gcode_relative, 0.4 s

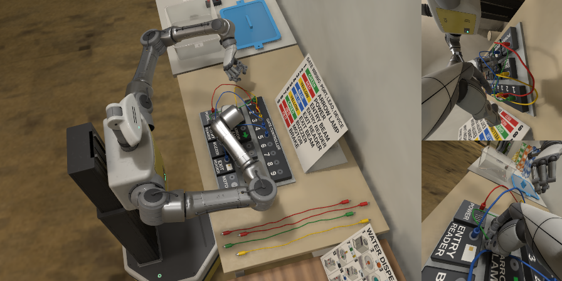R 435 200 881, -14 3 -99, 22 98 0, 0, tips 17 42 134, 24 55 133, 6 54 130, -11 43 71. L 569 371 972, 53 -50 -68, 70 71 2, 14, tips 16 -29 123, 18 -73 124, 6 -47 80, -11 -44 72. Base. Camera 319 -890 2399, 2 56 -83, 97 -22 -13

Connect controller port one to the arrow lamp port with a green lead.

T1 G91 G1 X0.1 Y0.0 Z5.2
